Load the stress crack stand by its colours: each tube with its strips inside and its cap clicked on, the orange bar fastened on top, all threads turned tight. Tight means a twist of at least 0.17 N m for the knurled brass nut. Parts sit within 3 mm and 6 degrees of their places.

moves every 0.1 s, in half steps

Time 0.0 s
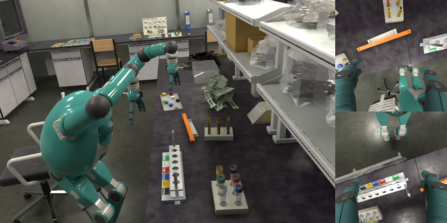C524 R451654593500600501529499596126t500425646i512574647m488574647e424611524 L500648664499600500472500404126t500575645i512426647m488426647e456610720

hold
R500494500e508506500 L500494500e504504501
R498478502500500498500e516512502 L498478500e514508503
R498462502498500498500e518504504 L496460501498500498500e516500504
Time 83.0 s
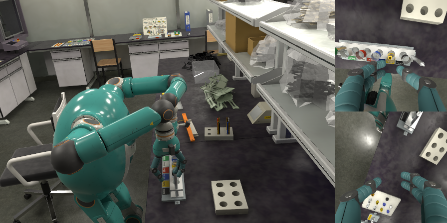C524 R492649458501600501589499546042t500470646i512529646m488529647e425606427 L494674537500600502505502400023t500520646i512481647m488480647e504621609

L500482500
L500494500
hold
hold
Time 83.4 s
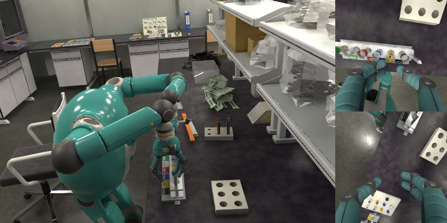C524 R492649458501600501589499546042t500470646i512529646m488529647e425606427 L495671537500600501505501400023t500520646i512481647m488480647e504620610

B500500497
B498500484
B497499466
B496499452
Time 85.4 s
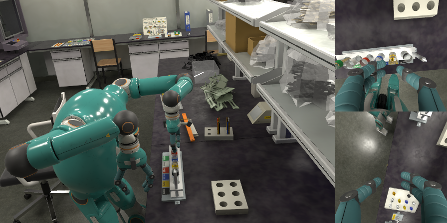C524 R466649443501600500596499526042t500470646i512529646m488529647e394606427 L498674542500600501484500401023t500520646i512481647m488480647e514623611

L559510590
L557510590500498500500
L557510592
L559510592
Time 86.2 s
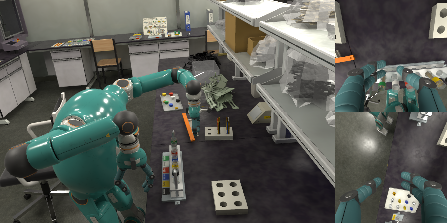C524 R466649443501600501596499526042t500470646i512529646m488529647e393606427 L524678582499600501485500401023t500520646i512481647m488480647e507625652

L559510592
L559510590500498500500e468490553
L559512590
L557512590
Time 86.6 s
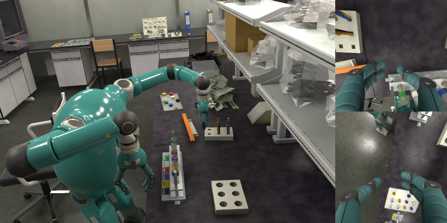C524 R466649443501600500596499526042t500470646i512529646m488529647e394606427 L537681602499600500486500401023t500520646i512481647m488480647e499624664

L557514590
L559516590
L559518590
L559520590
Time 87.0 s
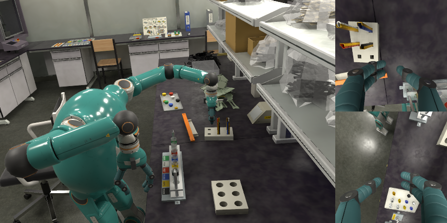C524 R466649443501600500596499526042t500470646i512529646m488529647e394606427 L550684622499600500486500401023t500520646i512481647m488480647e495624670

L557524588
L553530582
L539534559
L525536536502498500500
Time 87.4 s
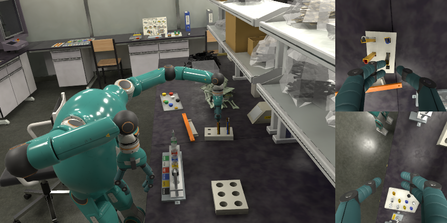C524 R466649443501600500596499526042t500470646i512529646m488529647e394606427 L560691638499600500486500401023t500520646i512481647m488480647e494627671

L511522517
hold
hold
hold
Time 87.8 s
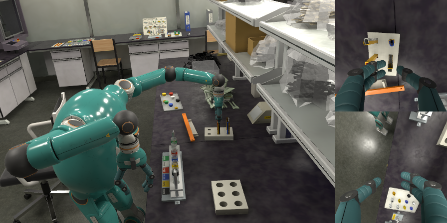C524 R466649443501600500596499526042t500470646i512529646m488529647e394606427 L561693639499600501487501401023t500520646i512481647m488480647e494628671

L500516498
L500530496
L500528498498498498500
L500516500
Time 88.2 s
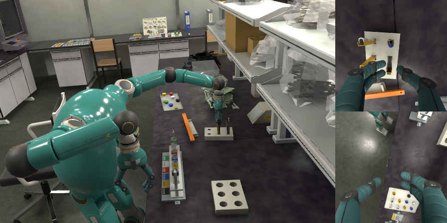C524 R466649443501600500596499526042t500470646i512529646m488529647e394607427 L561698639500600500488500401023t500520646i512481647m488480647e494630671

L500506500500500500500
hold
L500500500
hold
Lt500495500i500505500m500504500
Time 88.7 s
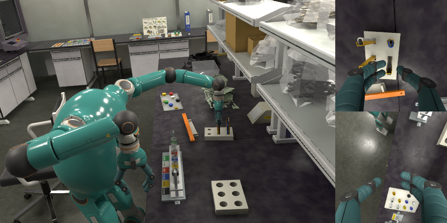C524 R466649443501600500596499526042t500470646i512529646m488529647e394606427 L560698639499600500487500401022t500520646i512481647m488480647e495631671

Lt500494500m500505500
Lt500494500i500506500m500505500
Lt500494500i500506500m500505500
Lm500505500
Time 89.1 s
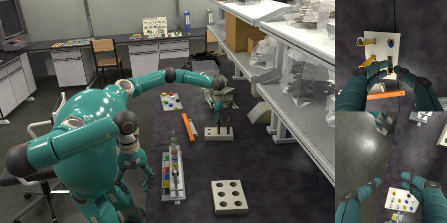C524 R466649443501600500596499526042t500470646i512529646m488529647e394606427 L560698639499600500487500401009t500513646i512488647m488486647e495631671

Lt500497499i500502499m500502499
Lt500494497i500503498m500504498
hold
L500496500t500494498i500504499m500505499
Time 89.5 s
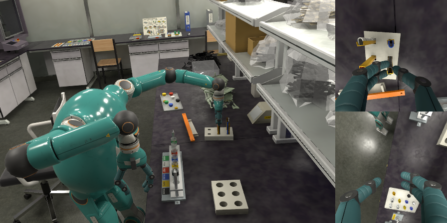C524 R466649443501600500596499526042t500470646i512529646m488529647e394606427 L560698639499600500487500401007t500511645i512489646m488486646e495631671

L500474500
L498450496
L488428481500510500500m500505498
L479418462500520500500e496462500
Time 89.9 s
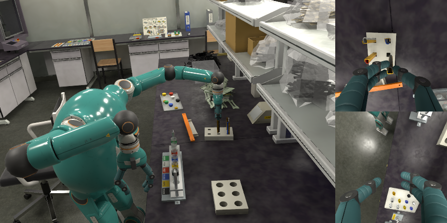C524 R466649443501600500596499526042t500470646i512529646m488529647e394606427 L559686636500600500482500402006t500511646i512489647m488487647e494627671

L465428442500532500500
L456446425500544500500
L449458414500554500500
L447466410500558500500
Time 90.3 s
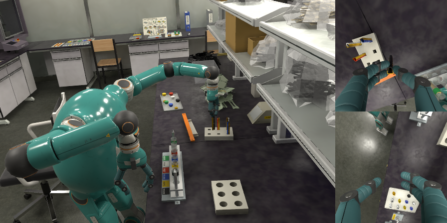C524 R466649443501600500596499526042t500470646i512529646m488529647e394606427 L549674619500600500449501414006t500511646i512489647m488487647e494621670

L451474414498560502500
L453480417498562502500
L454484421500562500500
L456484425500562500500
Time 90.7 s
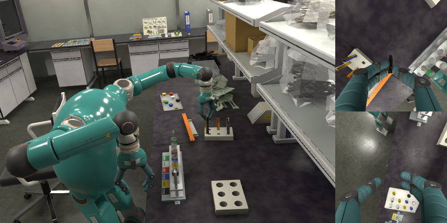C524 R466649443501600500596499526042t500470646i512529646m488529647e394606427 L538670601500600500415500447006t500511646i512489647m488487647e499621664

L458486427498562500500
L458490429498562502500e523496462
L459492431500562502500
L461492433500562500500
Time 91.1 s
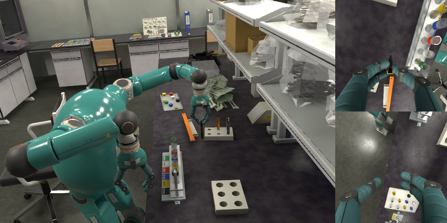C524 R466649443501600500596499526042t500470646i512529646m488529647e394606427 L529668585499600500400499492006t500511646i512489647m488487647e504621656

L461492433498562500500
L461492431498562500500
L461492431498560500500
L461492431498562500500
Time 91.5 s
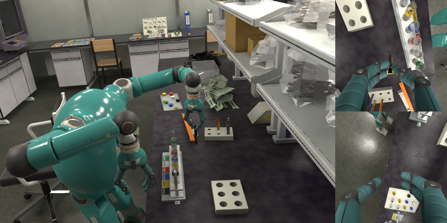C524 R466649443501600500596499526042t500470646i512529646m488529647e394606427 L521666570499600499408500539006t500511646i512489647m488487647e509622644

L458492429500562500500
L456494427500562500500
L456494423500562500500e512482427
L454494419498562500500e506470425
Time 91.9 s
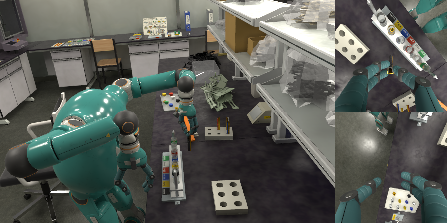C524 R466649443501600500596499526042t500470646i512529646m488529647e394607427 L511665553498600500436499577006t500511646i512489647m488487647e513621629

L451492416498562500500
L449492414498560500500
L449496410500558500500
L449498412500556498500
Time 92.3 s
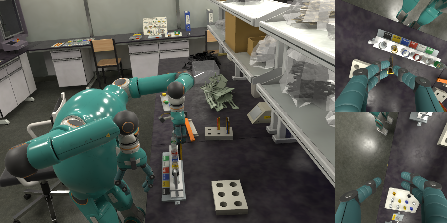C524 R466649443501600500596499526042t500470646i512529646m488529647e394606427 L500663534498600500477500597006t500511646i512489647m488487647e513619609

L456504429498546500500
L470508450498532500500
L486508475498516500500
hold
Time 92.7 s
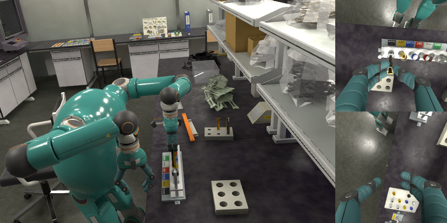C524 R466649443501600500596499526042t500470646i512529646m488529647e394606427 L494665524498600499498501600006t500511646i512489647m488487647e511619596

hold
hold
L500504502500500498500
L500508500502500496500
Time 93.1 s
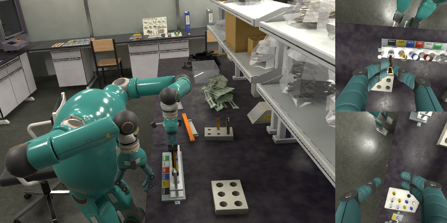C524 R466649443501600500596499526042t500470646i512529646m488529647e394606427 L494665525499600499498501600006t500511646i512489647m488487647e511619597

L502510500
L502510500
L500512500
L500514500
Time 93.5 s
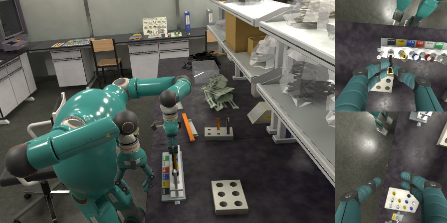C524 R466649443501600500596499526042t500470646i512529646m488529647e394606427 L495668525500600500498500600006t500511646i512489647m488487647e511620596

hold
hold
L498500500
hold
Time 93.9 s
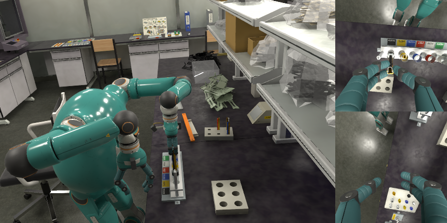C524 R466649443501600500596499526042t500470646i512529646m488529647e394606427 L494669525500600500498500600006t500511646i512489647m488487647e511621596

L500506500500502500500
L502534500500516500500
L502564500500530500500
L502578500500522500500
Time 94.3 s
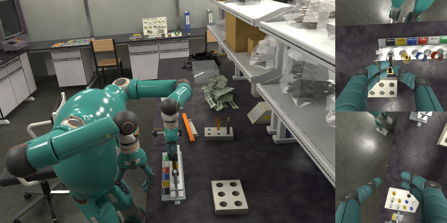C524 R466649443501600500596499526042t500470646i512529646m488529647e394606427 L495678525499600500512500599006t500511646i512489647m488487647e511626597

L500572500500508500500
L498552500
L498530500
L500512500
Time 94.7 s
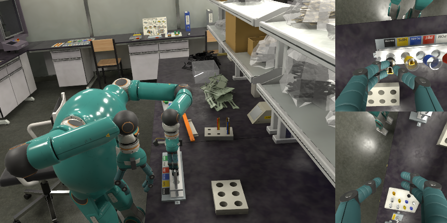C524 R466649443501600500596499526042t500470646i512529646m488529647e394606427 L494688525499600500513500599006t500511646i512489647m488487647e512632597

hold
hold
Lt500497499i500502499m500503499
Lt500499500i500500501m500501500
Lt500502500i500498500m500498500
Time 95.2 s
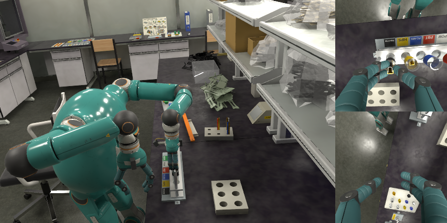C524 R466649443501600500596499526042t500470646i512529646m488529647e394606427 L495688525499600500513500599007t500512646i512489647m488486647e512632597

Lt500503500i500497500m500497500
Lt500504500i500496500m500496500
Lt500507500i500493500m500493500
hold
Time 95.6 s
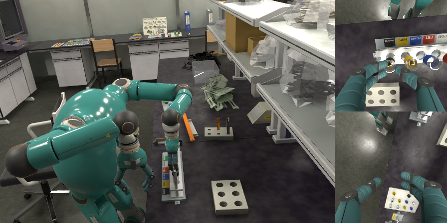C524 R466649443501600500596499526042t500470646i512529646m488529647e394606427 L495688525499600500513500599018t500518646i512484647m488483646e512632597

Li500494500m500494500
Li500498500m500494500
hold
L498488498m500494501
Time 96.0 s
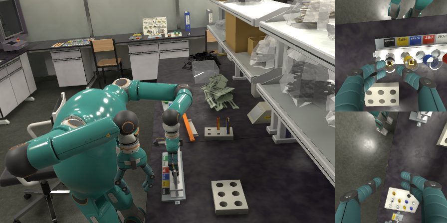C524 R466649443501600500596499526042t500470646i512529646m488529647e394606427 L495688525499600500513500599023t500520646i512480647m488481646e512632597

L500466500500500500500m500493501
L507446513500492500500m500494501
L521436538500482500500m500501501
L533440564500470500500m500505500
